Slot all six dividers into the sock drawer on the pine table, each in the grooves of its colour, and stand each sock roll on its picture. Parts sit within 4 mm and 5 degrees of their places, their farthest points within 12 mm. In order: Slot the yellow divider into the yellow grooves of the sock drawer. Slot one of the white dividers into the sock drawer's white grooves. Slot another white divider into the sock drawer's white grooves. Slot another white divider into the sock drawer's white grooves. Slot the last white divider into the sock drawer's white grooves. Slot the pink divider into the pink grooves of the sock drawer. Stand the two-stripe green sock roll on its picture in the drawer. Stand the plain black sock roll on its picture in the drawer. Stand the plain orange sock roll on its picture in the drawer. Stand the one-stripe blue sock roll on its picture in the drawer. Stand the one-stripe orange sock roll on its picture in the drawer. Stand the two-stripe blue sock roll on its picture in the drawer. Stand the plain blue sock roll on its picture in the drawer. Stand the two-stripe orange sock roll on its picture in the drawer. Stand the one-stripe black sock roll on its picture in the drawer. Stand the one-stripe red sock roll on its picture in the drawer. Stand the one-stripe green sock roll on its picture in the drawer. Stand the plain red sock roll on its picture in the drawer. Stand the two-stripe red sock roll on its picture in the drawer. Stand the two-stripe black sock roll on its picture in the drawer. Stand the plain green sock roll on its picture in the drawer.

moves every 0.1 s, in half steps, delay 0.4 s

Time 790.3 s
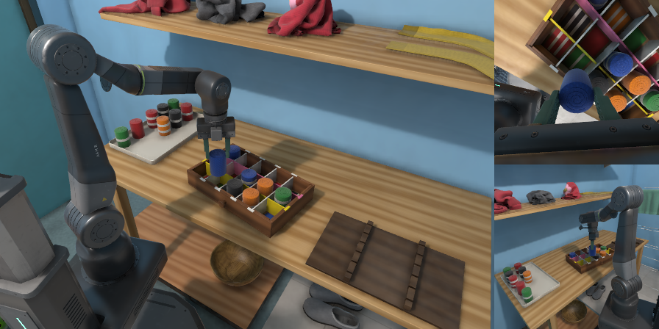C536 R482647457500600501599500511051e410552413

R585508435
R574510445
R559512456
R540512470
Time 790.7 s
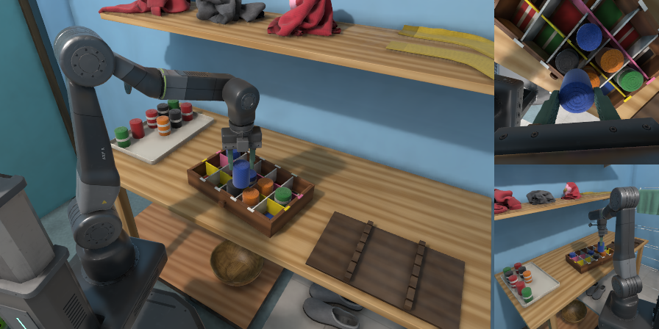C536 R501647443500600500599500511051e421554415

R522512485
R510508494
hold
hold
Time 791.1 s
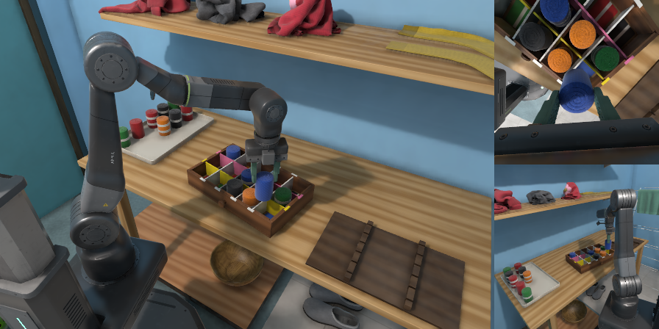C536 R515649431500600500599500511051e432557416

hold
hold
R498502502
R495502503
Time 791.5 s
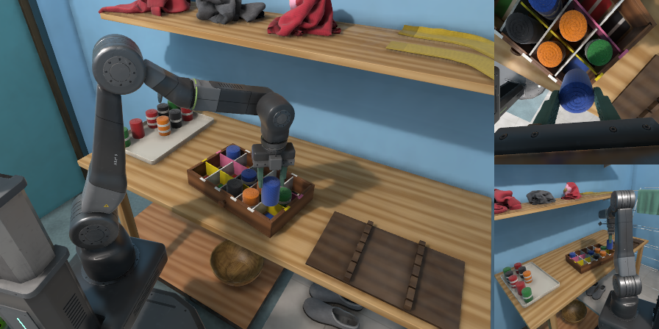C536 R518650430500600500599500511051e433557416

hold
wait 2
R498518500
R498538498
R500562498
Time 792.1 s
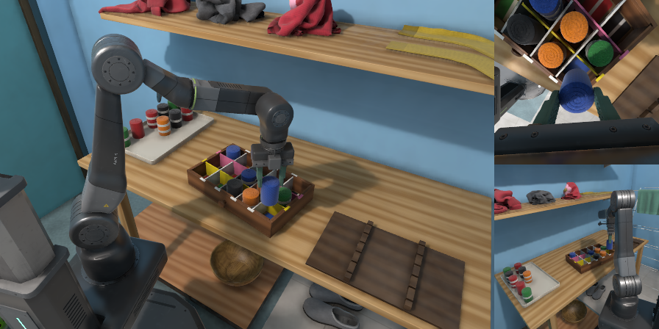C536 R517650430500600500599500511051e432557416

R500578500
R500576502
R498562500
R498542500
R498524500500500500523
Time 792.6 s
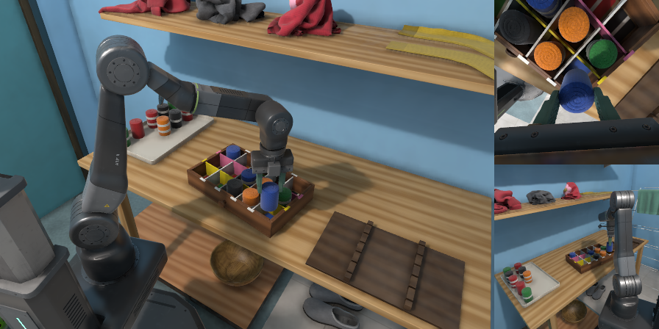C536 R517660430500600500599500511051e437559418

R498510500
R498504500
hold
hold
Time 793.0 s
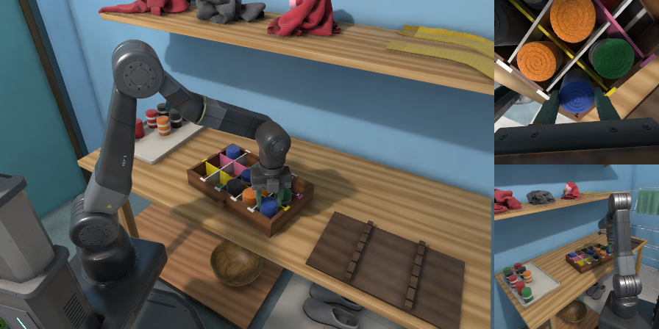C536 R517671430500600500599500511051e441561419

hold
hold
hold
R500486500
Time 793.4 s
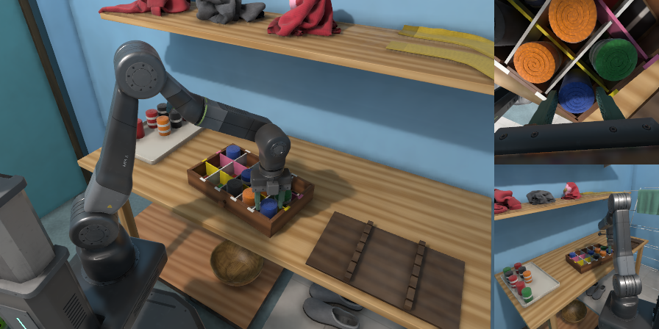C536 R517672430500600500599500511070e442561419

R497470503
R481456520
R464450541
R449458562502500500500
R435476577504500501500
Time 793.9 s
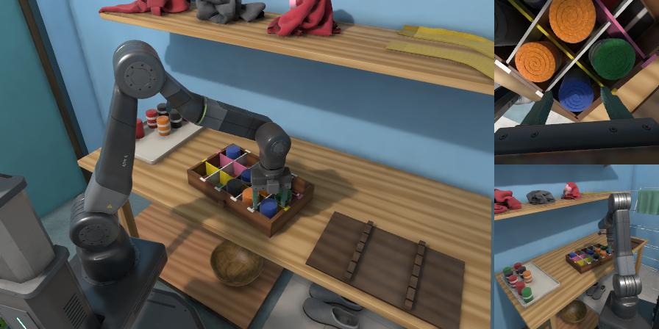C536 R517670430500600500599500511074e441561419

R429488584506500501500
R429494584506500501500
R429500584508500502500
R429502586508500500500
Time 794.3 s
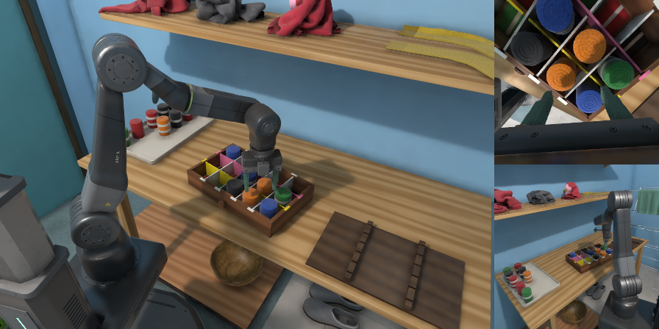C536 R507660443500600501599500511074e429557420

R429502586508500500500
R429502588508500502500
R429502586510500502500
R429500586510498502500
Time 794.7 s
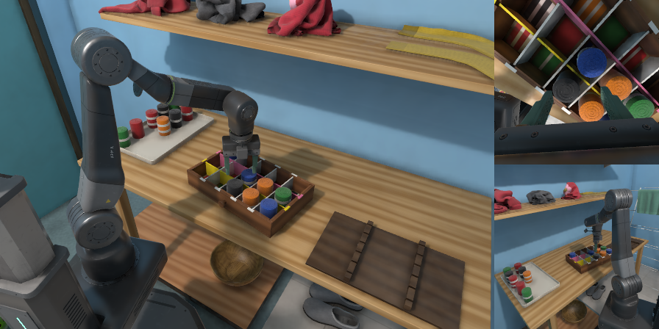C536 R491659461500600506599500511074e421555421

R429500586510500502500
R429502586508500502500
R431502587508500502500
R431502587510500502500
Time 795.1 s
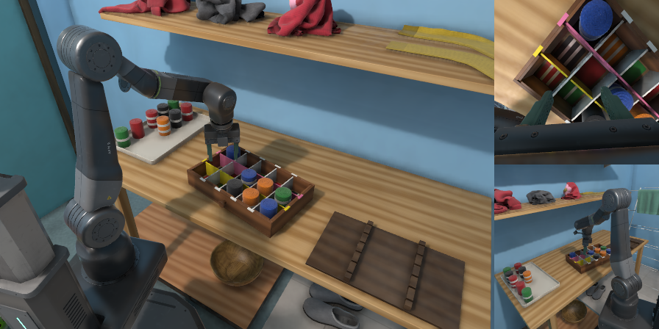C536 R476659480499599512599500511074e415554424

R431500587510500502500
R429500586510500500500
R429502586508500500500
R431502587508500502500
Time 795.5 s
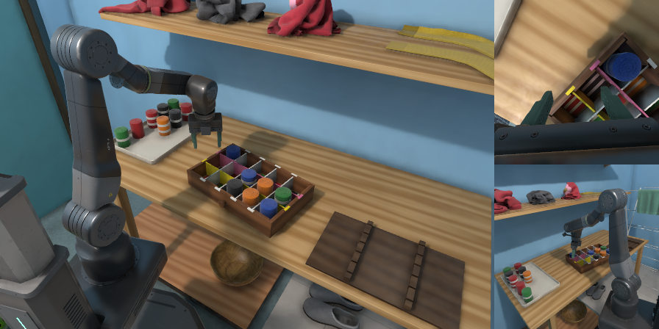C536 R461659499498598517599500511074e411554428

R430502589510500502500
R430502589510498502500
R431500587508498502500
R431502587508500502500
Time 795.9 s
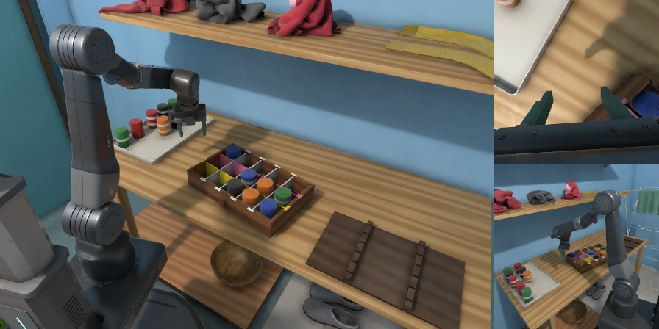C536 R445659518498597523599500511074e408556435

R431502585510500500500
R431502585508500500500
R431504585506500501500
R432508581506500501500
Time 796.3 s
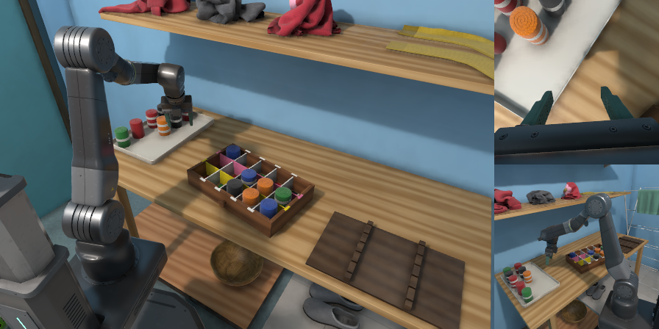C536 R430659537497596528599500511074e404559444

R441510571
R452514557504500501500
R471518536
R484516517
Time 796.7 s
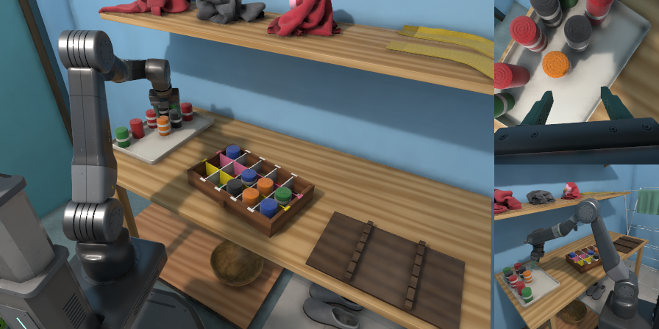C536 R415660556497594533599500511074e399564455

R495508505
hold
R500502498
hold
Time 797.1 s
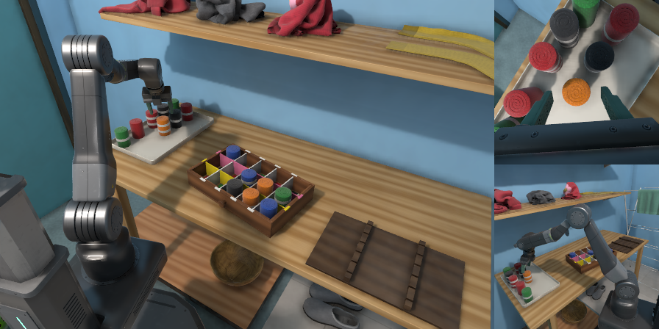C536 R408663564496594534599500511074e396568462

hold
hold
R502500498
R503500497
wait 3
